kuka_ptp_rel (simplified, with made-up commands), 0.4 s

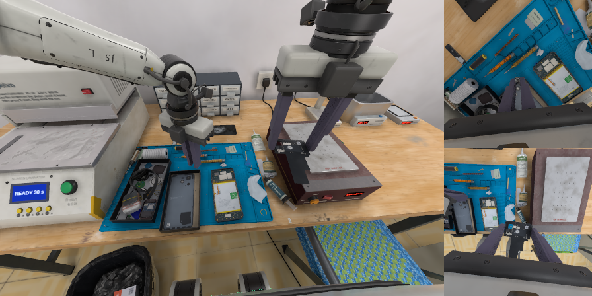R joints 147 39 -120 113 -48 85 69, 359 -170 205, 0 0 -100, -15 -99 0, 70. L joints 126 11 -129 95 -53 62 30, 448 55 54, 0 0 -100, -53 -85 0, 12. Torso joints 197. Base. Head -5 46. Camera 151 -7 417, 69 -6 -72, -9 -100 0

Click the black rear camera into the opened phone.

R: PTP_REL {A1 -0.10, A2 -0.03, A3 -0.05, A4 0.09, A5 -0.10, A6 -0.15, A7 0.06}
R: GRIP(66.5)
L: PTP_REL {A1 1.58, A2 -5.13, A3 -1.02, A4 -1.66, A5 4.41, A6 -1.55, A7 43.63}
L: GRIP(9.0)
SET_torso({t1 1.1})
